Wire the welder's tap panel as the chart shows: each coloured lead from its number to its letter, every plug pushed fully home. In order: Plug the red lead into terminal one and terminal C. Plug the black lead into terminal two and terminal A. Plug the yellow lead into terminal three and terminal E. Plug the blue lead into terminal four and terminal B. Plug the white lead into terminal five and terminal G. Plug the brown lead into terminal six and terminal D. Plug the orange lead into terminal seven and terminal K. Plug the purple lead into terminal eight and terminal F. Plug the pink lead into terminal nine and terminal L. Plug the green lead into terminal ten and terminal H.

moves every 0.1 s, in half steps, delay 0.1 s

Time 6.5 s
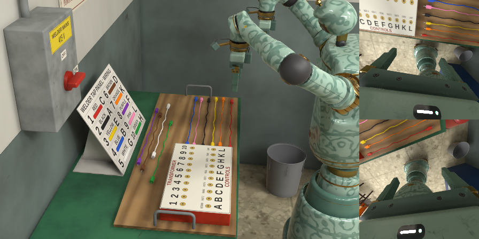C529 R589668713500600500523500597110e627628773 L554671630500600500522500597110e587631567

hold
L502498500 B498496503
B494487512
R504498502 L504498502 B489476522
B486470528
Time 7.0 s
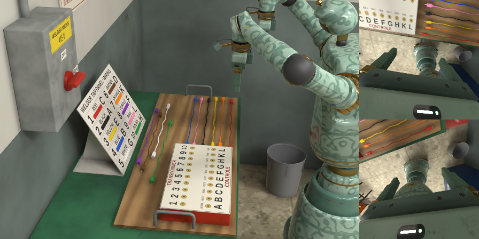C529 R590668714500600500520500598110e626628775 L557671630500600500520500598110e590631568

B485469529
B488475524
B493485514
hold
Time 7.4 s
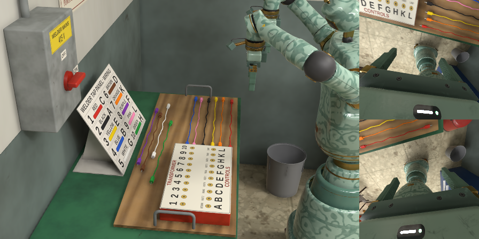C529 R595668718499600499513501599110e626628781 L568671632500600500512500599110e606631572

hold
hold
hold
hold
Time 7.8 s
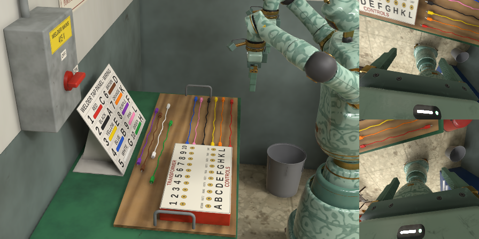C529 R594668718500600500512500599110e626628782 L568671631500600500512500599110e607631572

hold
hold
hold
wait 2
R502500498
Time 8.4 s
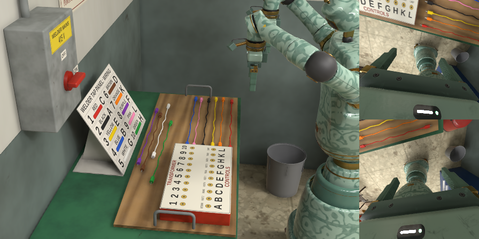C529 R594668718500600500512500599110e626628782 L568671632500600500512500599110e607631572

R503500494498498500500
R503502490494496497500e500500500
R506504485490496497500e502500502
R508504479488494497500e502500502
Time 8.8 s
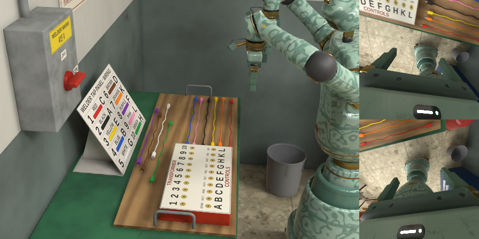C529 R595669716501600496510504599110e626628782 L568671631500600500512500599110e607631572

R511504473485494494500e500500500
R512504467483494494500e500500500
R512504461479492492500e500502502
R515502455473492491500e500502500
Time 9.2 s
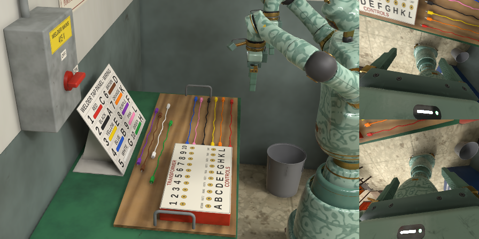C529 R597670710505599486506514599110e626628782 L568671631500600500512500599110e607631572

R518498448469496490500e502502502
R521494442465498488500e502502504
R519488438461500488500e500502502
R518480432459504485500e502502504
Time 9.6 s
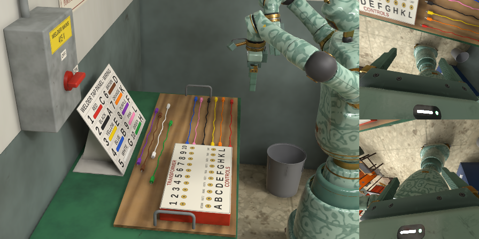C529 R600669699514592464505536593110e626628782 L568671631500600500512500599110e607631572

R514472429456508483500e500504502
R508464428452512482500e502504504
R502454428450520480500e502504504
R492446431448526478500e502504504
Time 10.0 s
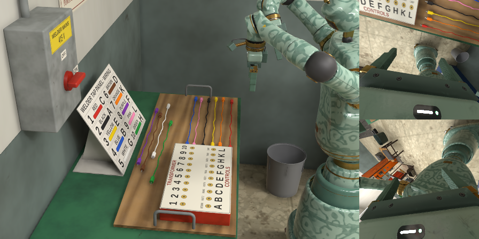C529 R603662681521570432520566573110e626628782 L568671631500600500512500599110e607631572

R475440437448534476500e502504504
R456438445449540474500e501504506
R441440457451548470500e501506506
R423446473455556469500e501506506
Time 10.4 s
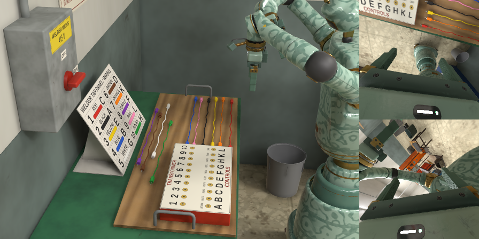C529 R596651670511541410546579541110e626628783 L568671631500600500512500599110e607631572

R405456489459562467500e501506506
R390472508464566464500e499506506
R384494525470570460500e498508504
R383518541477574457500e496508504
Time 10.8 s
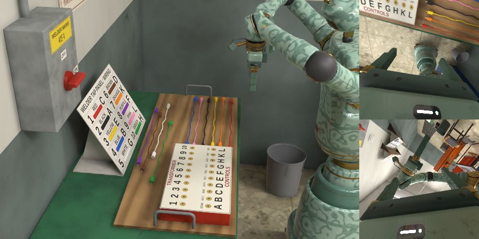C529 R575643669475517405573568493110e626629783 L568671631500600500512500599110e607631572

R389546556485576454500e492510501
R404568567491576453500e490510499
R423590578499572452500e487512494
R440604582503570452500e485512494
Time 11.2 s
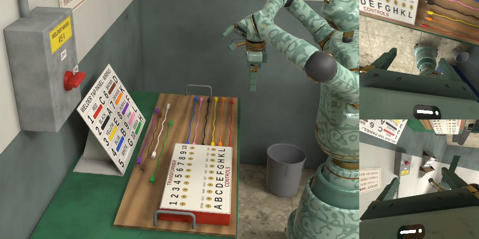C529 R553654681435524428575539446110e624631783 L568671631500600500512500599110e607631572

R464612586510568451500e481512490
R488616589512568447500e481512490
R508614591512570445500e479512488
R523610595510574445500e478510481
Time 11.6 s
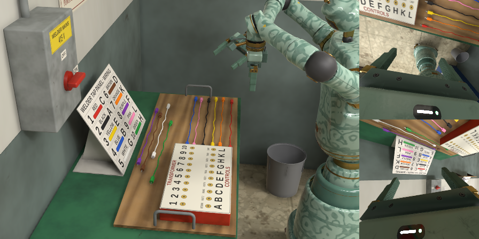C529 R547678700423554466550518415110e621634782 L568671632500600500512500599110e607631572

R535598597504582446500e480504480
R544578594499590454500e481500476
R545552580496592463500e483496476
R543534565493588473500e485496476
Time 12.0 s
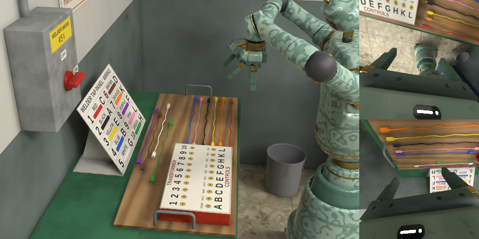C529 R554697720441580509497509400110e617636779 L568671632500600500512500599110e607631572

R540522555494584481500e486498478
R537514548495580487500e490494479
R533506542499576494500e492490479
R530500534500572498500e492494483
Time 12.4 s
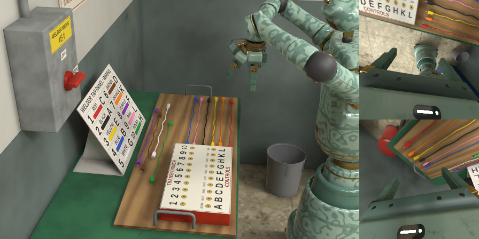C529 R563702732467588535437507423110e614635774 L568671631500600500512500599110e607631572

R529496529502566500500e492496483
R529496525504562502500e492496483
R526494521506558503500e492496483
R524492519507552505500e494496485
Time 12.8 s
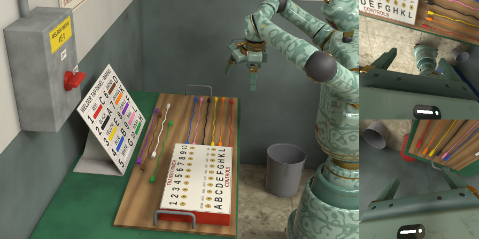C529 R568701737483587547411507455110e613634772 L568671632500600500512500599110e607631572

R522490515507546505500e496494485
R519490514507542505500e495496487
R517490512507536505500e497496490
R515490508507532505500e497498492
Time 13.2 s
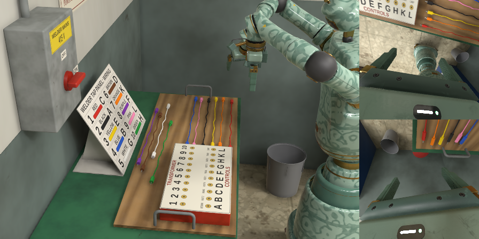C529 R572700740497584554401505487110e612633769 L568671631500600500512500599110e607631572

R513490506507528505500e497498492
R511492505507522505500e497498492
R509494505506518503500e497500494
R507494505504514502500e496502496
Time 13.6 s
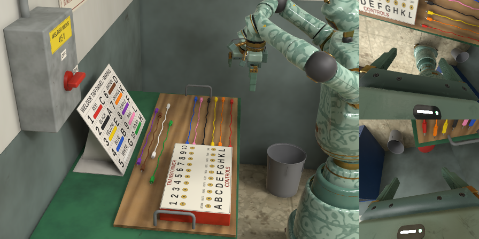C529 R575698742506581558400502508110e611633767 L568671631500600500512500599110e607631572

R506496503504510502500
R504498500502508502500
R502498500
hold
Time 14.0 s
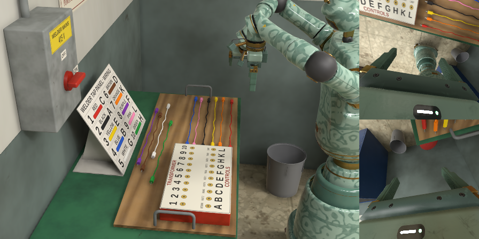C529 R576697742508580559401500514110e611632766 L568671631500600500512500599110e607631572

hold
hold
hold
R502498500
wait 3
L500502500498504500500
L498510502494516499500
L496520504488532499500e488498517
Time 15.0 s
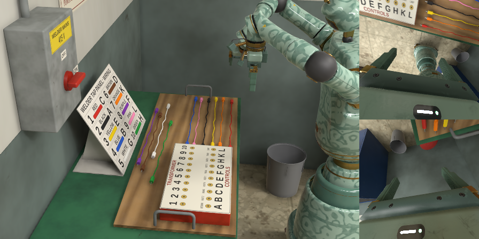C529 R576697742508580559401500514110e611632766 L568671631500600499513501599110e607631573

L493532505482548496500e485492528
L491542507477562493500e478494536
L491550507473576491500e473496545
L489552505469584486500e472498549
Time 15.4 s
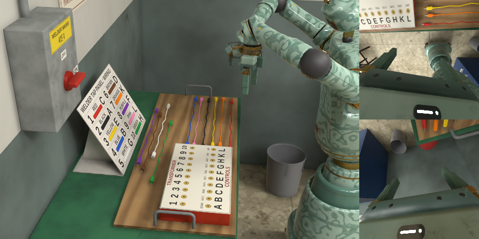C529 R576697742508580559401500514110e611632766 L566678632501599487546512588110e603630578

L492552503468588480500e472500551
L492550503468588476500e472502553
L494546503469582474500e474504553
L494540503471572475500e479506546
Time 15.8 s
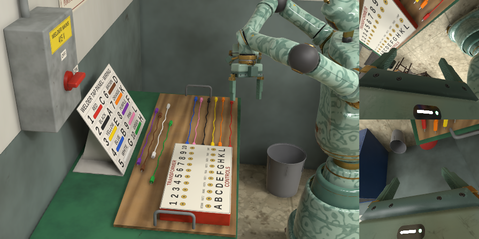C529 R576697742508580559401500514110e611632766 L563691633498592461594515532110e596631592

L496532502476560477500e484506536
L498522502482546482500e489504527
L500512500489528489500e496498518
L500506500494512495500e499498508
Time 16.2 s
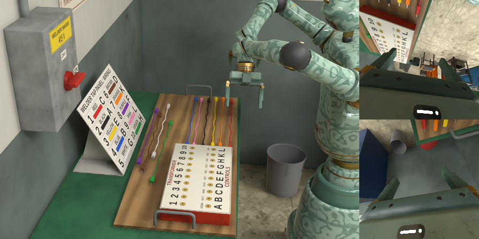C529 R576697742508580559401500514110e611632766 L562697634494586449600502493110e593631597

hold
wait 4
L502498500
hold
hold
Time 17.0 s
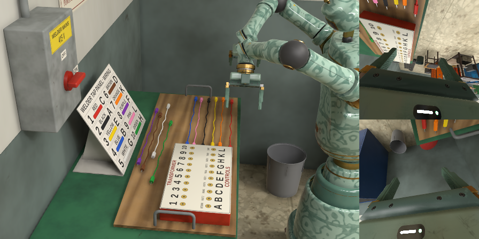C529 R576697742508580559401500514110e611632766 L562698634493585447599500488110e593631599

L502498500
R500506500e501496492 L500506500e502500502
R500522500e500496484 L500522500500500498500e501504506
R498538500500500498500e498502480 L498538500e499514510
R498550500e496512481 L498550500e495522509
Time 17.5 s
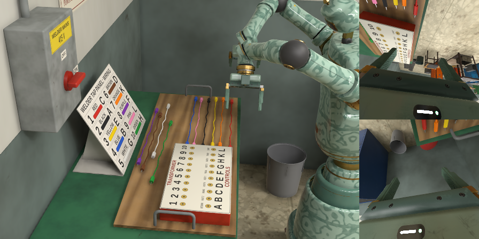C529 R576700742508580559401500514110e611632765 L562700634494585447599500488110e593632599

R500550500e494520485 L500550500e493526507
R502542500e495520491 L500542502e494526503
R504538500e495520491 L502538500e496524504
R502534500e497518492 L502534500e498522504
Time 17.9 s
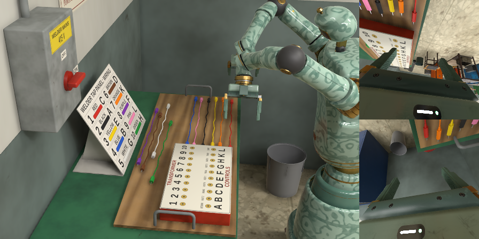C529 R575710742509580559401501514110e610636762 L562710634494585447599499488110e592637601

R502526500e501514490 L504526500e502518502
R504512498500500502500e507504491 L504512500502500502500e506508501
R504500498 Le508498501
hold
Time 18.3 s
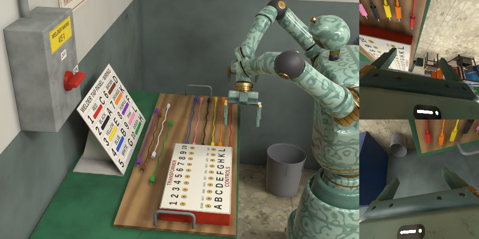C529 R575716742508580559401500513110e611638760 L562716634494585447599500487110e592641602

hold
hold
R496504500502496502460 L498504502498504502460
R490508497504492504460e488514503 L495508507497508506460e488514499
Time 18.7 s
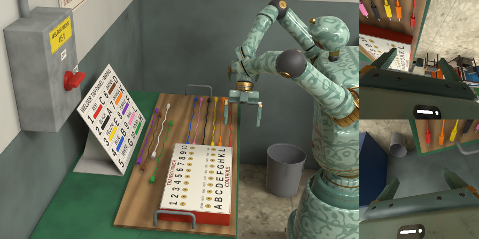C529 R576716742508580559401500514110e611638760 L562716634493585448599500488110e593640602

R481518492503486508460e479526508 L488518515497514510460e478528499
R473530489503482510471e473532503 L482530520497516512482e475530507
R471540489503488506500e469536492 L482540520499510508500
R473548487502498500500 L484548520500502502500
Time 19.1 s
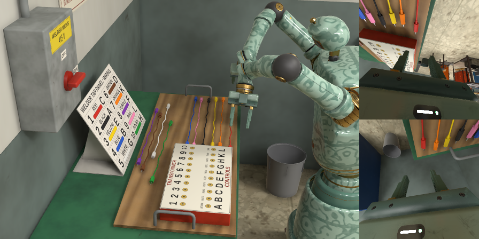C529 R572720741498579562400494504051e607642761 L560720637483583447598506479052e589645603

R477554489499510494500 L484554516501492494500
R481554492495516491500 L486554515503484488500
R489542495495514493500 L493542509503486490500
R494524497498510496500 L497524506503492494500
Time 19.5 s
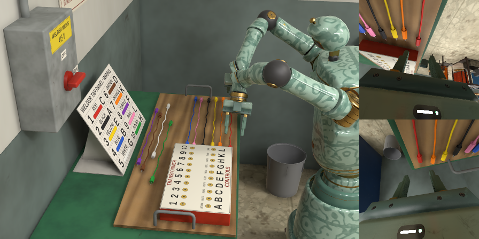C529 R566731738504579561400498509052e600651756 L556731640489584447599502484052e583653608

R498510498 L502510502
R500504498 L502504502
R500502498498500500500 L502502500500500500500
hold
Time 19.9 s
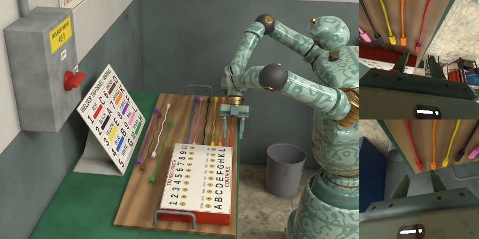C529 R565735738509579561401500514052e598654755 L555735641493585447599500487052e581655609

R502498500 L500498500
hold
hold
hold
R500506504506500501470 L498506496496500500470
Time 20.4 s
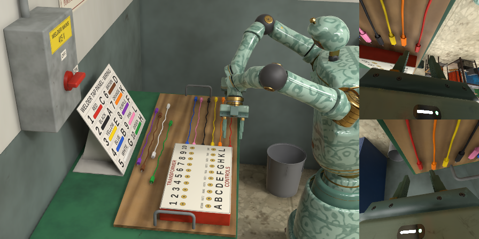C529 R565735738509580560401500514052e598654755 L555735641493585447599500487052e581656610

R499514510510500499500e489520495 L495512491490500501500
R498522516514498498500e483532494 L492520485486498502500
R498526518516498498500e483530490 L490526483484498502500
R500526514514498500500 L493526487486500502500
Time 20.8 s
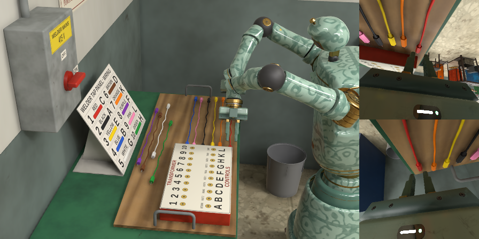C529 R565738740509575565401500514022e596658754 L554737640493581442599500488022e580657612

R501524510508498499500 L497524490490500501500e491526509
R501516506e494516499 L499514494e490524497
R502510500502500500500e495518506 L502510498e493518491
R502506500
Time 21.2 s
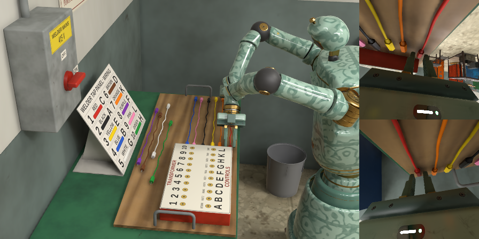C529 R565743742509571570401500513022e593664753 L553742637493576436599499488022e578663614

L500502500
R502498500
hold
R500498498500500500478 L502498500500500500478
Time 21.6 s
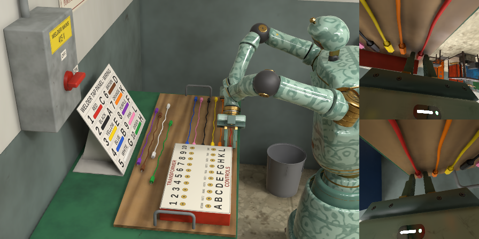C529 R565743742509570571401500513022e593664753 L553743637493576436599499488022e577663614

R500500500
hold
hold
R502498500
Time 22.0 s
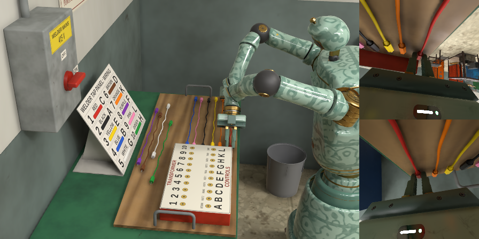C529 R565743742509570571401500513013e593664753 L553743637493576436599499488014e577663614

R502492498496500502500 L502494502504500500500
R501484494488500503500 L501484506512500499500
R499472488477500503500 L503472512522500499500
R496464483471500505500 L502462516530498499500
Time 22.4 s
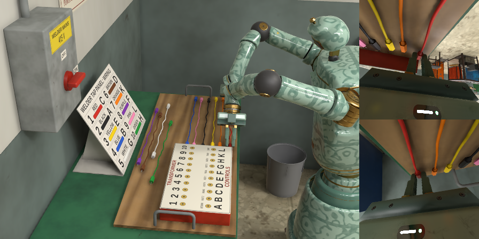C529 R565740741508576564401500513013e595662758 L553740639493582443599500488014e578662610

R490460479467504506500 L503460525534494502500
R485460476467506508500 L505462531534488504500
R478464477467508510500 L506464535533484508500
R474466477468510512500 L506464537533484510500
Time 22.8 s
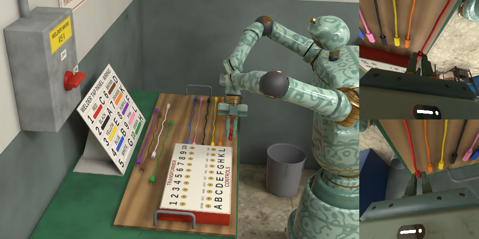C529 R562733737505588546401498516013e599659765 L554733644494592461600504495014e581659602

R474466477468510512500 L506464539533482512500
R475466475468508512500 L506466539533482512500
R475466475466510512500 L506466539535482510500
R474466477466510512500 L506466539535482510500
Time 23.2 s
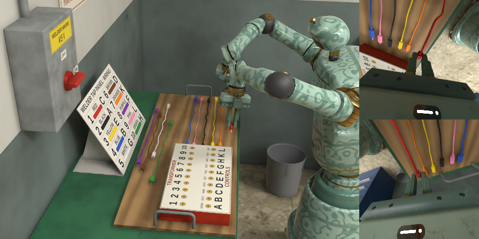C529 R556726732499597524403494524013e602659772 L555726652489598484599513510014e584656595

R474466477468510512500 L506468537533482512500
R473470475468510512500 L506470539533482512500
R473478473468508512500 L505476543533482510500
R471486471468508512500 L505484545533484510500
